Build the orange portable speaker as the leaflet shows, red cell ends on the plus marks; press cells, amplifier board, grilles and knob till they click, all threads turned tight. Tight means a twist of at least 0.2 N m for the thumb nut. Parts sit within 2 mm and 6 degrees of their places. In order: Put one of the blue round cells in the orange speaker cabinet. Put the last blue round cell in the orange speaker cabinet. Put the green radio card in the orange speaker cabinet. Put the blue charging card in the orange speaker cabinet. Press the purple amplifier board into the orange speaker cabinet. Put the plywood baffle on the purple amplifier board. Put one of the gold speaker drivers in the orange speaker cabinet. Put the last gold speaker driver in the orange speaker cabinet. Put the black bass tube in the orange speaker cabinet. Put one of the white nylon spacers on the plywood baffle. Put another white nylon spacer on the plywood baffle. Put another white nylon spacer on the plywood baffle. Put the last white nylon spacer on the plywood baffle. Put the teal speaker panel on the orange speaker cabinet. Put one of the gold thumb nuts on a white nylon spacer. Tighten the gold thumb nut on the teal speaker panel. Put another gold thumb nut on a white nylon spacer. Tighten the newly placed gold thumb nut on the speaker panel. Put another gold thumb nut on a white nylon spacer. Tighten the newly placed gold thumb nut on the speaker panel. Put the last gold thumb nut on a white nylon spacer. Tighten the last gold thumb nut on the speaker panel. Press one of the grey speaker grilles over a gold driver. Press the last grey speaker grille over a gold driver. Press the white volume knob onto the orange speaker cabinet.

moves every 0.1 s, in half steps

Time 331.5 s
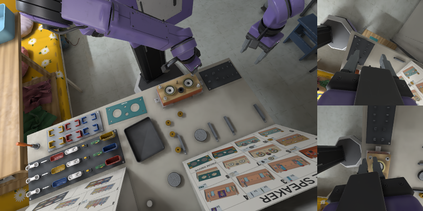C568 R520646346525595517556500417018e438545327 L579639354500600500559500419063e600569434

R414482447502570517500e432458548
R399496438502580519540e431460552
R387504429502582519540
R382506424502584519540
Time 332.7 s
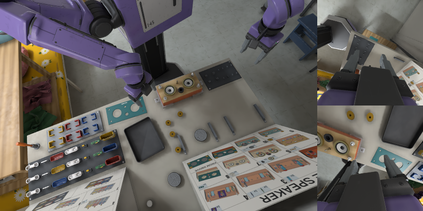C568 R470646316505600501434504425079e394553333 L579639354500600500559500419063e600569434

R412518463503558513500e364772465
R416520474504548509500
R420524484502542509500e439784523
R422528492503538507500e466726550
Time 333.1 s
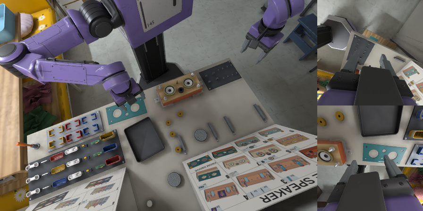C568 R457648311501600503416503446079e375597330 L579639354500600500559500419063e600569434

R423534497503538507500e477654566
R422542501505540507500e472594576
R430550502505538507500e474556570
R448552502
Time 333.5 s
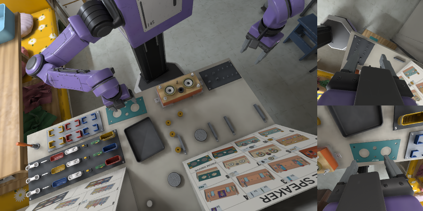C568 R446654311500600506407502464079e371619341 L579639354500600500559500419063e600569434

R469546501503516505500
hold
hold
hold
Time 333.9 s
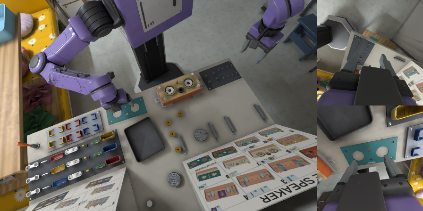C568 R442659311498600507404500471079e370621345 L579639354500600500559500419063e600569434

hold
R500502500
hold
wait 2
R500514500
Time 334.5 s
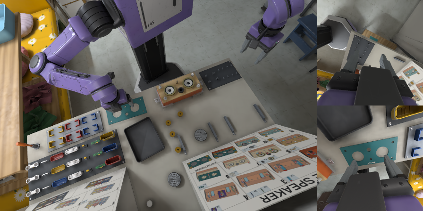C568 R442660311498600507404500471079e370621345 L579639354500600500559500419063e600569434

R500528500
R500544502
R500552502e506534520
R500550502e508534518
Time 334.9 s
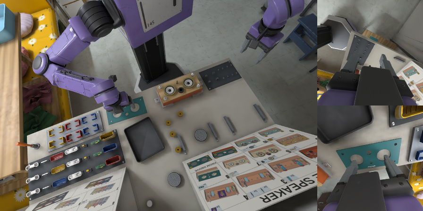C568 R442666311498600507404500471079e370624346 L579639354500600500559500419063e600569434

R502540500498498500500
R502526500
hold
hold
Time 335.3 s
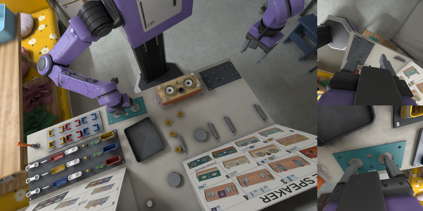C568 R442671311498600506405500470079e371628349 L579639354500600500559500419063e600569434

hold
hold
R500500500500500500460
hold
hold
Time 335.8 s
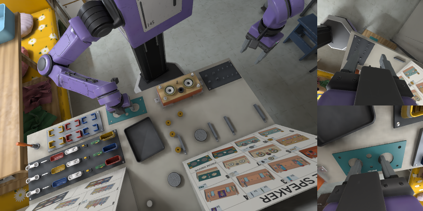C568 R442671311498600506405500470055e371628349 L579639354500600500559500419063e600569434

hold
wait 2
R500478500
R500454500
R502420498e495450468
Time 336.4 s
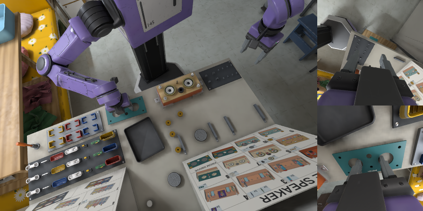C568 R442668311498600506405500470054e371626348 L579639354500600500559500419063e600569434

R509398498e496432456
R530394493e507408432
R554402488e522374413
R586422491
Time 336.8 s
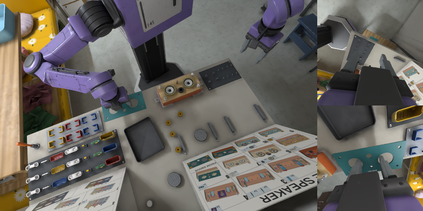C568 R446653310498600506405500470054e371614339 L579639354500600500559500419063e600569434

R609442500500498500500
R625460520500496500500e592308410
R632476541e609324427
R636484558501496496500
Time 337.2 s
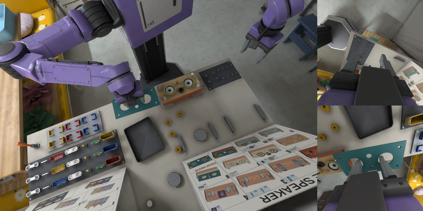C568 R463645312496600506405498469054e383584324 L579639354500600500559500419063e600569434

R637490566501494496500
R636492568
R636492570501496496500e648420470
R632492569501496496500e647440478
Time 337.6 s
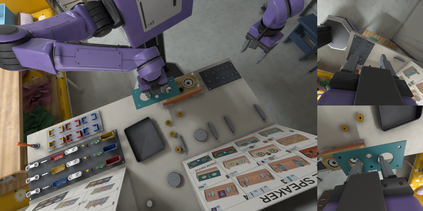C568 R484643322496600506406498467054e405565317 L579639354500600500559500419063e600569434

R626496568501496496500e640456487
R612512558501496496500e627474490
R591530550e611492491
R562542533500498498500
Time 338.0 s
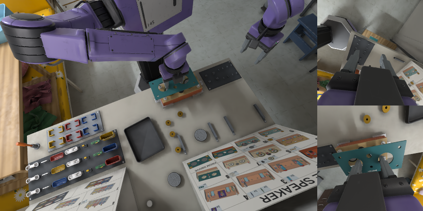C568 R502644331497600506406499465054e426559315 L579639354500600500559500419063e600569434

R535546518
R515534507
hold
hold
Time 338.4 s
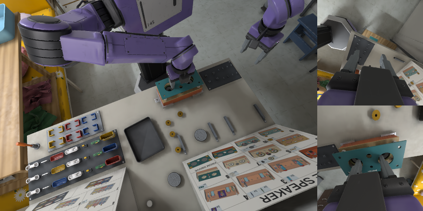C568 R506650333497600506407499464054e433560314 L579639354500600500559500419063e600569434

hold
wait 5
R500502500
R500506498
R500510498
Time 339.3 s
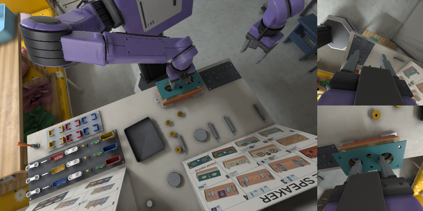C568 R506651333497600506407500464054e433561314 L579639354500600500559500419063e600569434

R500512500
R500512500500500498500
R500512500
R500512500
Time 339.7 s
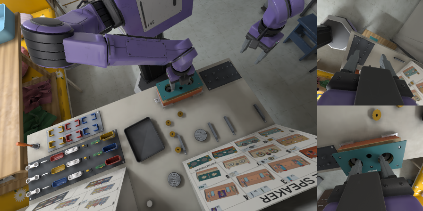C568 R506653333498600506407500464054e434561313 L579639354500600500559500419063e600569434

R500512500
R500512500
R500512500
R500510500
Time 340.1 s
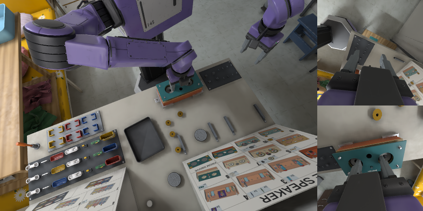C568 R506655333498600506407500464054e434562313 L579639354500600500559500419063e600569434

hold
hold
hold
hold
R500500500500500500516
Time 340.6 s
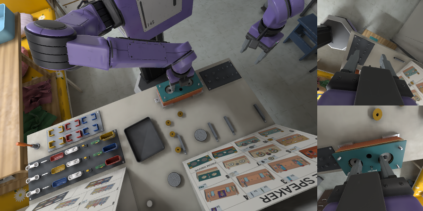C568 R506656333498600506407500464054e435562313 L579639354500600500559500419063e600569434

hold
hold
hold
hold
R500486500e492500500
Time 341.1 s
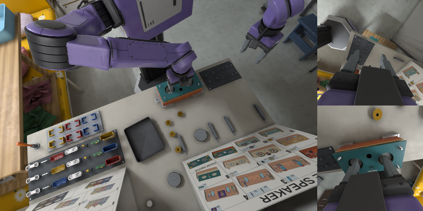C568 R506656333498600506407500464070e435562313 L579639354500600500559500419063e600569434

R498466498e485492505
R499448479e474488506
R500438455498500500500e468488507
R501448424496500499500e469498503
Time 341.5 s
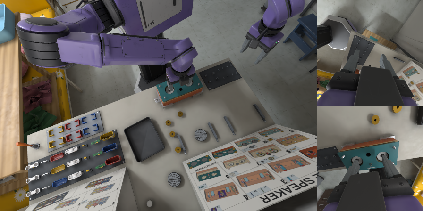C568 R506648329498600506407500465070e431561313 L579639354500600500559500419063e600569434

R501468398494500499466e472510496
R500498383492500498500e480522489
R501524379490500498500e489532483
R501552398
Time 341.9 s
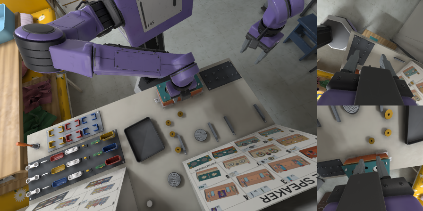C568 R506647312499600502407500464036e428564312 L579639354500600500559500419063e600569434

R501574424
R500580455496500499500
R499570477
R500548492
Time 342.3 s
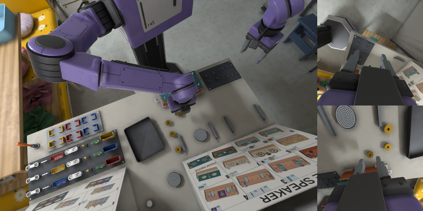C568 R506659304499600501406500465036e430569309 L579639354500600500559500419063e600569434

hold
hold
hold
hold
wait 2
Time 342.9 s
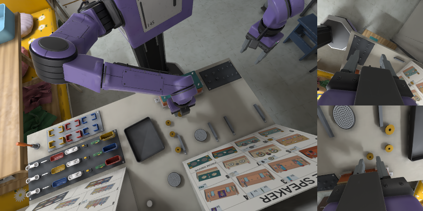C568 R507661304500600500407500464036e431570309 L579639354500600500559500419063e600569434

R500520500e497514493
R500540502
R500554502
R500554500
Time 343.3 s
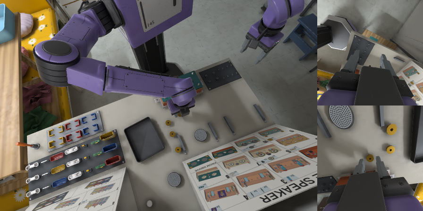C568 R507665304500600500407500464036e432573308 L579639354500600500559500419063e600569434

R500538500
hold
hold
hold
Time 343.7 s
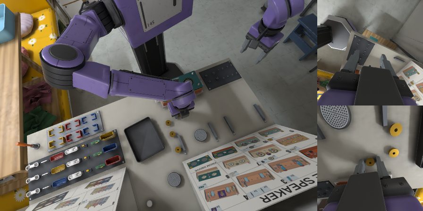C568 R507670304500600500407500464036e433575307 L579639354500600500559500419063e600569434

hold
R500500500500500498464
hold
hold
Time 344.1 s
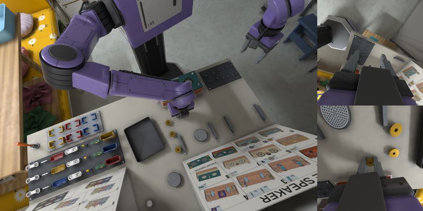C568 R507670304500600500407500464022e433575307 L579639354500600500559500419063e600569434

hold
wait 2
R500478500
R500454500e486480507
R500420500e479468512
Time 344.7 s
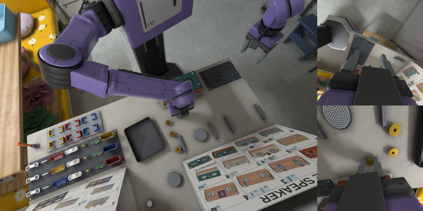C568 R507668304501600500407501464022e432574307 L579639354500600500559500419063e600569434

R498400502500496502500e474460517
R497404503500474502500e472468514
R494424507500448502500e473484508
R490448508500416500500e471506500
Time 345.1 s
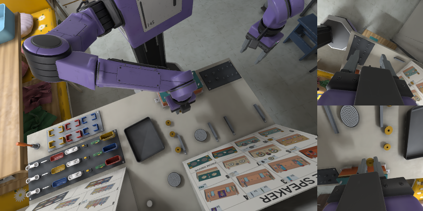C568 R506654305500600500411500455022e427569309 L579639354500600500559500419063e600569434

R487464511500392500500e470518495
R485474513500376500500e469526493
R482480516500368502500e471530491
R482484516500366502500e473532492
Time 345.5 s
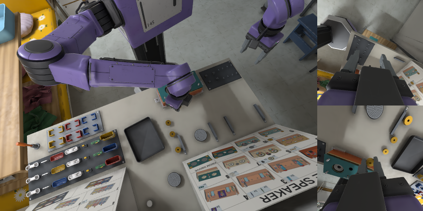C568 R504649306501600500453500411022e423572309 L579639354500600500559500419063e600569434

R482488516500364500500e475532492
R484490515500364500500e477534493
R484490515500364500500e479528495
R484488515500364500500e481530496
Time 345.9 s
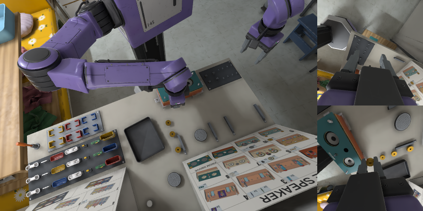C568 R501647309500600500525500403022e419577307 L579639354500600500559500419063e600569434

R482488514500364500500e480526497
R482488514500364500500e480528497
R482488514500364500500e482526498
R482490514500364500500e480530497
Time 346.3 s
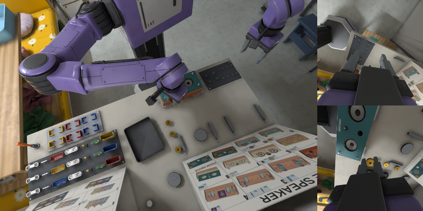C568 R499645311500600500583500445022e415582307 L579639354500600500559500419063e600569434

R484490515500364500500e482526498
R484490515500364500500e484528498
R484488515500364500500e486526499
R482490514500364500500e484526500
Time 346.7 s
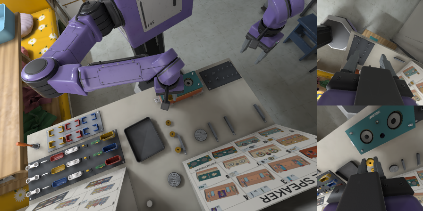C568 R496643314500600500599500515022e413586307 L579639354500600500559500419063e600569434

R482488514500364500500e485524501
R482490514500362500500e485524501
R482490514500362500500e487524501
R484492515500364500500e485524501
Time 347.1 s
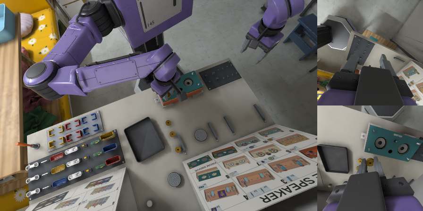C568 R494642316500600500563500578022e410590307 L579639354500600500559500419063e600569434

R484492515500366500500e485526501
R487496513500370500500e492526500
R488504509500382500500e494528501
R490524508500412500500
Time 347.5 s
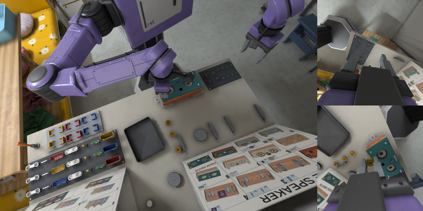C568 R491641318500600500497500600022e408594307 L579639354500600500559500419063e600569434

R492544506500446500500
R495552505500474500500
R497550503
R498534502
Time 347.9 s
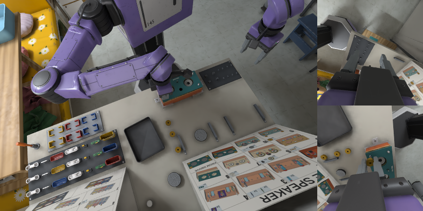C568 R490648319500600500474500597022e408598307 L579639354500600500559500419063e601568434

R500520502
hold
hold
R500500500
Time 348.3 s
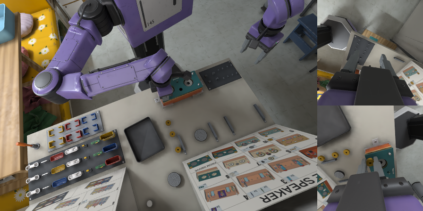C568 R490650319500600500474500597022e407599307 L579639354500600500559500419063e601568434

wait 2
R500502500
R500506500
R500508502
R500510502
R500512500
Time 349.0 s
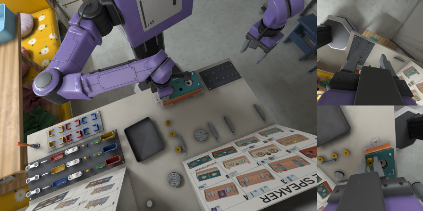C568 R490651319500600500474500597022e407600307 L579639354500600500559500419063e601568434

R500514500
R500512500
hold
hold
